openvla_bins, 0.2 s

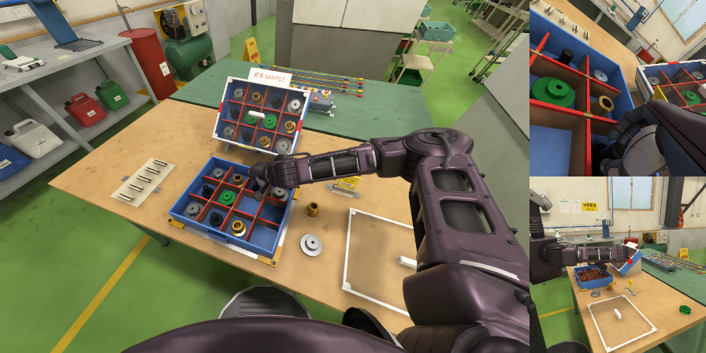R -24 25 591, -6 54 84, -58 -70 41, 22, tips 12 22 105, 20 56 105, 5 58 105, -9 35 50, -19 35 45. Base. Head 0 52. Camera 527, 0 -62 -79

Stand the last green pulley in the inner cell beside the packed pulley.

133 117 117 128 130 130 71 128 128 128 128 128 128 128 128 128 128 127 130 128 127 131 128 128 128 128 128
